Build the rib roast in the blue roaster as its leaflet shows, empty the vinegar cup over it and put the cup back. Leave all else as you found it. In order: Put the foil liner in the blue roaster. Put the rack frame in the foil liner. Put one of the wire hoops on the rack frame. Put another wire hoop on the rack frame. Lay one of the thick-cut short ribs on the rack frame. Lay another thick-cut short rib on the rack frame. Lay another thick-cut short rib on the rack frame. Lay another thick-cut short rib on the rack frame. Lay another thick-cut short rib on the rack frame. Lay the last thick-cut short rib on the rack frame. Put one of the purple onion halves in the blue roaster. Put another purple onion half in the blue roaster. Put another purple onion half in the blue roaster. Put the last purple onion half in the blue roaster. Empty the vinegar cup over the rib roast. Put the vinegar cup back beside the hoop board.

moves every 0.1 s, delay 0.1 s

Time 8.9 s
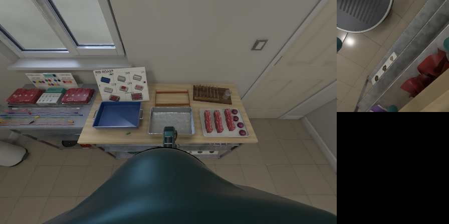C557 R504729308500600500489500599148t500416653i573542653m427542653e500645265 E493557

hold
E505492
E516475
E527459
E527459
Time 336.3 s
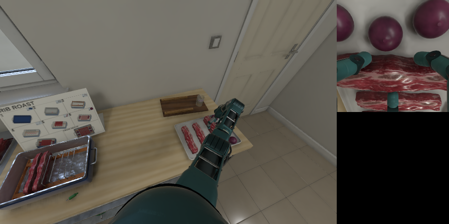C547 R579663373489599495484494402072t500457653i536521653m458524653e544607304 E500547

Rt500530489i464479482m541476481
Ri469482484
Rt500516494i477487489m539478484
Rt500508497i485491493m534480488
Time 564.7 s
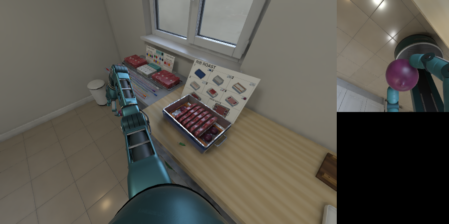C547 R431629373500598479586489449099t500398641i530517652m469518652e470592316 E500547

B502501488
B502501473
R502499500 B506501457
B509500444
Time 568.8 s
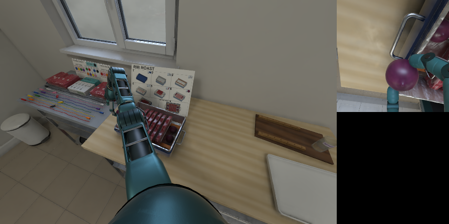C547 R426632377498598480582490444099t500398641i530517652m469518652e467587319 E500547

hold
R501500500
hold
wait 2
R500511500
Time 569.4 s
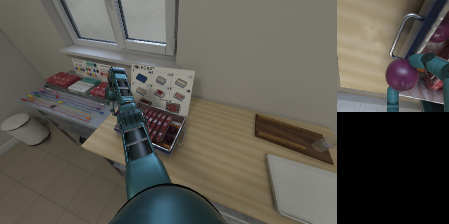C547 R426632377498598480582490444099t500398641i530517652m469518652e468588319 E500547

R500522500
R501528500
R500526500
R500525499t500491495
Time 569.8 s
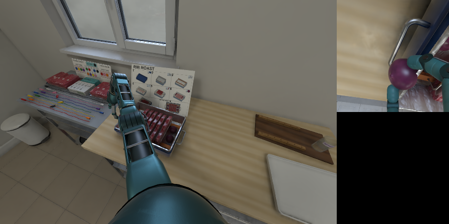C547 R426640377498598481582490444094t500398641i527515652m471517652e468590319 E500547

R502530497498500499500i499499500m503498499
R503530495t500492495i497498500m504498500
R504525493t500492494
R504526493t500493494m504498499
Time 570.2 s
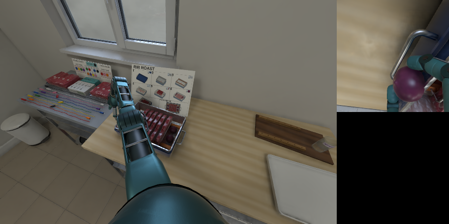C547 R426645379501598482583490445099t500389636i526515651m471517652e467588319 E500547

R504529493t500493495
R503529493
hold
Rt500498497
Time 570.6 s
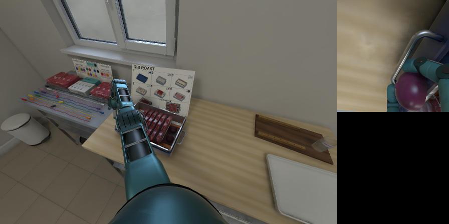C547 R425648378502598483583489446099t500381630i520511649m473516651e467588319 E500547

R506519496t500498498
Rt500498498
Rt500498498
Rt500501500
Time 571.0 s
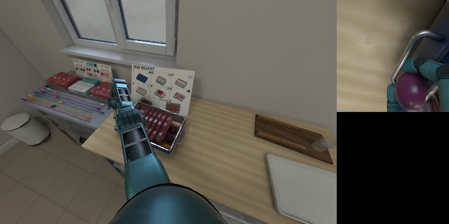C547 R425647378502598483584489446100t500379628i520511649m473516651e467588319 E500547

R505516497
R505512497
R504509497
R504505498
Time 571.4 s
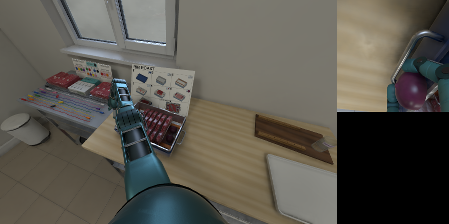C547 R425647378502598482584488447096t500384633i520511650m473515651e467587319 E500547

R504502498t500494495
R504499498
Rt500495495
R504500498t500500499
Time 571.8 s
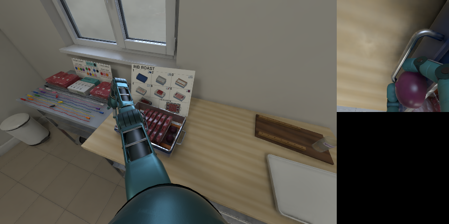C547 R425646377500598480584489446100t500379628i521512651m474515651e467588318 E500547

hold
Rt500499499
Rt500519515i504502502m489506502
R504500498501501500500t500542522
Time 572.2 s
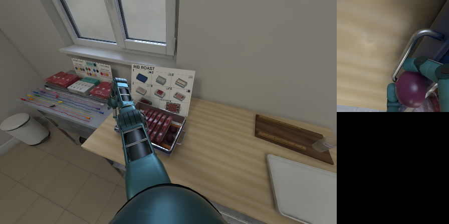C547 R425646377500598480583489446099t500380629i521512651m474515651e468588318 E500547

R504499498502500500500t500545521
R503498498502499500500t500531508
R502497498502498499500t500518501
R502496498503497499500t500515500
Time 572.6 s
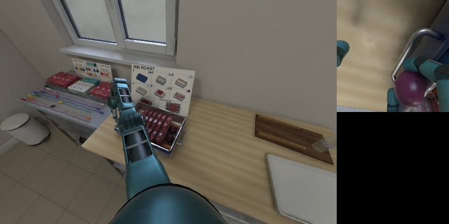C547 R425646377501598483585490448075t500428652i521512652m464521653e468591318 E500547

R501495498503496499500t500516500
R501496499503496499500t500517500
R499497499503496499500t500514500
R499497499503496499500t500512500
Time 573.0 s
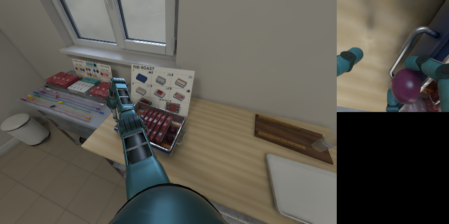C547 R426644377503599487588491453065t500448653i524514653m464521653e467594317 E500547

R498496499503495499500t500508500i512507500
R499496499503495499500
R499496499503495499500
R500496499503495499500
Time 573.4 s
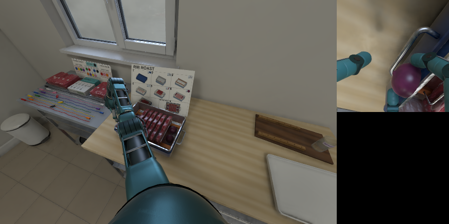C547 R425643377505600492591492459066t500457653i534520653m464521653e466596316 E500547

R500497499503496499500
R499498500
R499499500500499500500
hold
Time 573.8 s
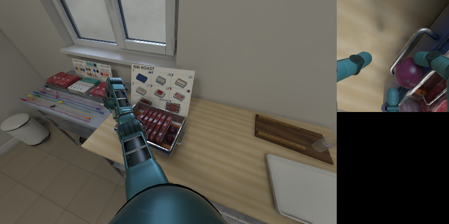C547 R425642376507600496593492463067t500458653i536521653m464521653e466598315 E500547

hold
R502502502
R503503503
R503504504
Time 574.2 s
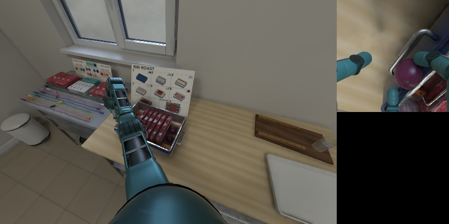C547 R425642377506600495593492464067t500458653i536521653m464521653e466597315 E500547

R503504504500500501500
hold
hold
hold
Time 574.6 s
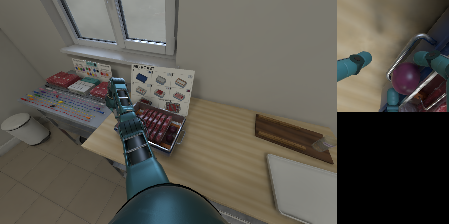C547 R426643378506600495593493464067t500458653i536521653m464521653e467596316 E500547

Rt500506500i495497500m505497500
Rt500511500i490494500m510494500
Rt500502500i497499500m502499500
Rt500504499i494497498m506497498
Rt500508497i489494496m512493496
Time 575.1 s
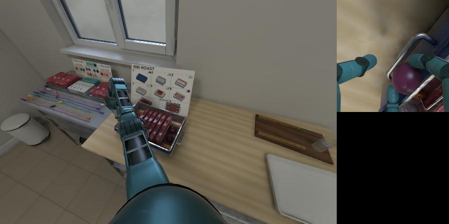C547 R426643378506600495593493464053t500465653i530517653m469518653e467597316 E500547

Rt500511497i487492496m514492496
hold
Rt500504500
Rt500502500
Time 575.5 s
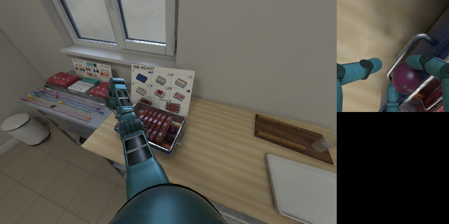C547 R426643378506600495593493464043t500474650i528516652m473516652e467597316 E500547

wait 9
Rt500499500i490495497m509495497
Rt500495502i496497499m504498499
Rt500490502i501501500m498501500
Rt500490502i503502500m497502500
Ri503502500m497502500
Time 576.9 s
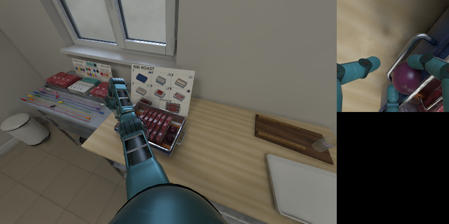C547 R426643378506600496593493464048t500469652i529517652m471517652e467597316 E500547

Rm497502501
Ri502501501
R501501500i501500500m499500500
R502501499
hold
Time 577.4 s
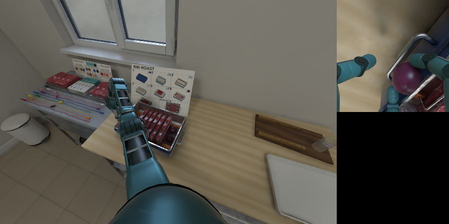C547 R426644378506600495593493464056t500464652i532518653m468518653e467597316 E500547

R502501499m501500500
Ri499500500
R503501499
hold
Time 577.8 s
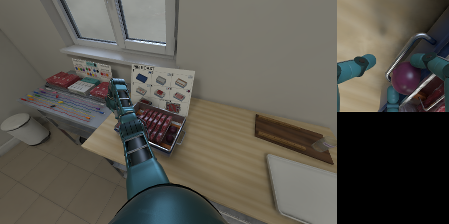C547 R427644378505600496593493464055t500464652i532518652m469518652e467598315 E500547

hold
Rt500502500i500500501
Rt500504500i501500500
Rt500504500
R502501500500500500500t500501500i499499499
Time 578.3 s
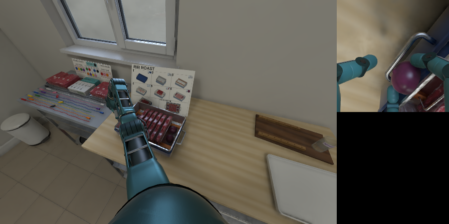C547 R427644378506600496593493463053t500467652i532518653m469518652e468598315 E500547

Rt500501499i494497499m504498499
Rt500505499i490494498m509495498
Rt500507498i488493497m511493497
hold
hold
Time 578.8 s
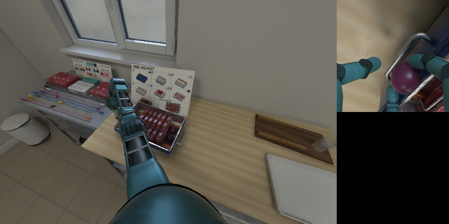C547 R427644378505600496593493463047t500473651i530517652m471517652e467598315 E500547

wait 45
R501498499
R501496500
R500495500
R500493500
